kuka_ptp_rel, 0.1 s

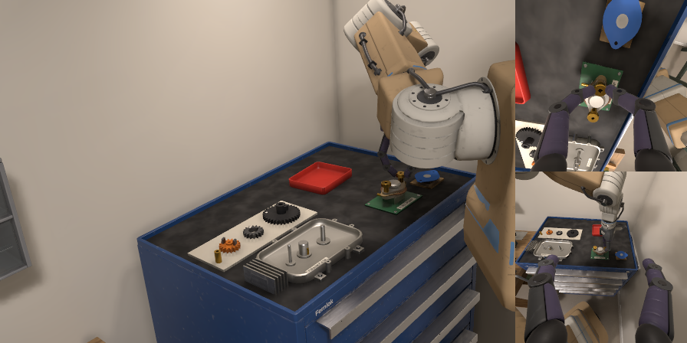R joints 156 9 -106 137 -34 -21 -90, 314 56 324, 57 65 -50, 75 -66 0, 126, tips 0 -74 146, 0 74 147. L joints 112 8 -137 65 -57 36 -147, 502 227 64, 1 0 -100, -45 -89 -1, 13, tips 0 14 146, 0 -16 146. Torso joints 589. Base. Camera -777 462 634, 92 6 -39, 3 -99 -10

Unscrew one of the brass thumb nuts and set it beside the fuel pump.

R: PTP_REL {A1 0.01, A2 0.02, A3 0.01, A4 -0.03, A5 0.00, A6 0.05, A7 -0.02}
L: PTP_REL {A1 -1.79, A2 0.48, A3 4.16, A4 -2.43, A5 -4.73, A6 -2.12, A7 6.48}
L: GRIP(0.2)
